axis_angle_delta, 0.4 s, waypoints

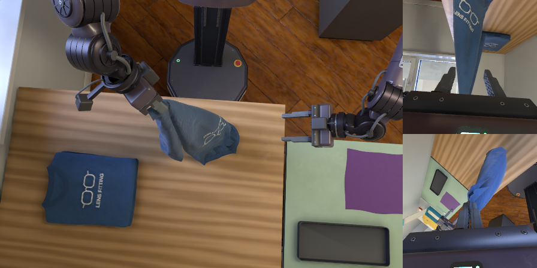R 493 -115 1426, 19 40 -89, -70 -59 -41, 3. L 492 220 1228, -1 -84 -55, 100 0 -1, 55. Base. Camera 644 -22 2074, -14 0 -99, -5 100 1

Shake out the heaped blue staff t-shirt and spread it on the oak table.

right position: -0.2 0.4 2.7; rotation: -0.25 -0.56 0.79 15.6; gripper: 0.0
left position: -0.3 -0.1 -0.7; rotation: -1.00 0.02 -0.01 2.9
base: 0.0 0.0 0.0
